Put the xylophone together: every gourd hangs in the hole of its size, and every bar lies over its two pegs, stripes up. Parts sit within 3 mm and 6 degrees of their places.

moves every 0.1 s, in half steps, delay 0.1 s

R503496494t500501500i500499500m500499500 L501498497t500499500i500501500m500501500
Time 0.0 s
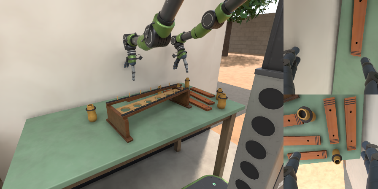C522 R582574557500600500456500590126t500425646i512574647m488574647e612487501 L478568527479588543539548421126t500575645i512426647m488426647e522505439

R507502505507512501500t500509500i500491500m500491500 L500496488504488498500t500491500i500509500m500509500
R514510522518530499500t500512500i500488500m500488500 L499492473507468496500t500488500i500512500m500512500
R527520542529558498500t500511499i500489499m500489499 L497484454511438492500t500489500i500511500m500511500
R538528557538584498500t500510499i500490499m500490499 L494476435514412488500t500489500i500511500m500511500
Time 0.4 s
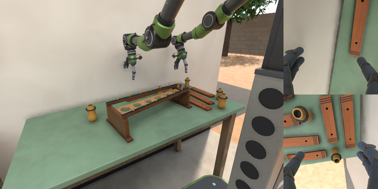C522 R582575559501600504463496593111t500435646i512563647m488563647e613488500 L478567525476587543546549426111t500565646i512436647m488436647e522506438

R548532563541606500500t500511500i500489500m500489500 L493466420515392482500t500489500i500511500m500511500
R553532560539618501500t500512500i500488500m500488500 L491458412514382476500t500489500i500511500m500511500
R557530551534626504500t500512500i500488500m500488500 L488450406511378471500t500489500i500511500m500511500
R558528539527630508500t500512500i500488500m500488500 L487444405508378464500t500489500i500511500m500511500
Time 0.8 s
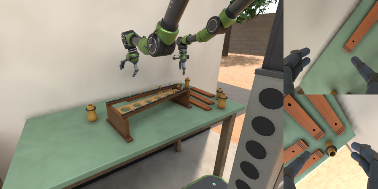C522 R590580571511596524523474594080t500451645i512548647m488548647e621497497 L476561512462588530585546473082t500550646i512451647m488451647e525516425

R555526525521632514500t500512500i500488500m500488500 L483440402507378458500t500489500i500511500m500511500
R551524513512632518500t500512500i500488500m500488500 L482436400503380451500t500489500i500512500m500512500
R543522504506632524500t500512500i500488500m500488500 L481432399500384445500t500489500i500512500m500512500
R537518496497630529500t500512500i500489500m500489500 L481430399498390442500t500488500i500512500m500512500
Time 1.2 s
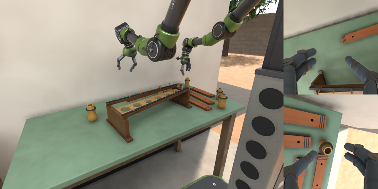C522 R598584574520595523574470560055t500464646i512535647m488535647e627503493 L473553499469594512593527526058t500538646i512463647m488463647e524518420

R526516488493626533500t500508498i500494499m500494499 L484436408495406446500t500495500i500503500m500503500
R517510486489620538500t500503500i500497500m500497500 L486446424496424452500t500490497i500508498m500508498
R508506486487606539500t500507498i500494499m500494499 L491462446497448465500t500495500i500505500m500505500
R503500489487586534500t500517495i500487497m500487497 L494478469497470479500t500491498i500507499m500507499
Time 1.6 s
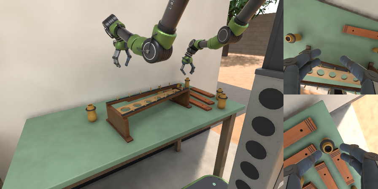C522 R602587573513599507599487501038t500473645i512527646m488527646e633509488 L471544485494600501573504568037t500527645i512473646m488473646e519518415

R501498493491560525500t500503500i500497500m500497500 L499490485t500481494i500515496m500515496
R500498496494534515500t500494502i500503501m500503501 Lt500496499i500504499m500504499
Ri500506502m500506502 Lt500507502i500497501m500497501
Lt500511504
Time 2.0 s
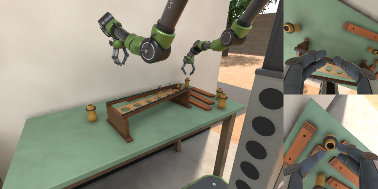C522 R601587572501600500595499468031t500476645i512524646m488524646e637513484 L471542482500600500567500574021t500519643i512480645m488480645e517518413

Rt500498501
Li500498501m500498501
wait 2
R503498496
R502496495 L503498496
hold
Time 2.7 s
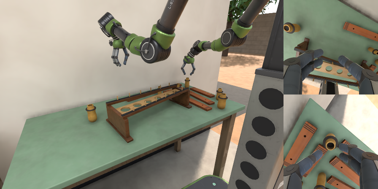C522 R601587572501600500595499468035t500473646i512525647m488525647e637513483 L471542482500600500567500574032t500525646i512476647m488476647e517518413

R503496496
hold
hold
R499498503501500502500
R497502506
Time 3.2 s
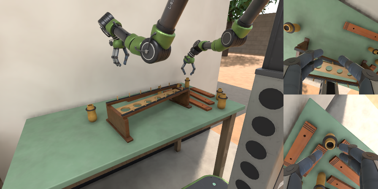C522 R601587571501600500595499468035t500473646i512525647m488525647e637513483 L471542482500600500567500574032t500525646i512476647m488476647e517518413

R497516506
R499534503
R500546500
R502550499
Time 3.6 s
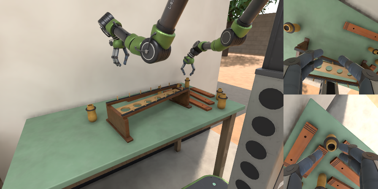C522 R601590573500600500595500468035t500473646i512525647m488525647e637512485 L471542482500600500567500574032t500525646i512476647m488476647e517518413

R501544497
R501534497
R501520497
hold
